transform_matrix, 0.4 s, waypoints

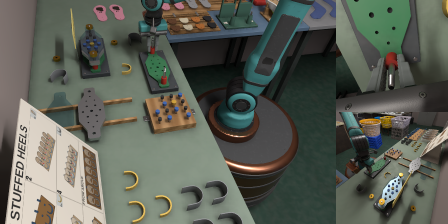R 460 -164 814, 0 0 -100, 100 6 0, 20. Camera 650 865 1512, -19 -67 -72, -98 20 7
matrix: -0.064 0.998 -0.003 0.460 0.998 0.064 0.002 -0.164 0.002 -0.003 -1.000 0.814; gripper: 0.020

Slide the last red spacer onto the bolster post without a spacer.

matrix: -0.064 0.998 -0.003 0.460 0.998 0.064 0.002 -0.164 0.002 -0.003 -1.000 0.813; gripper: 0.060
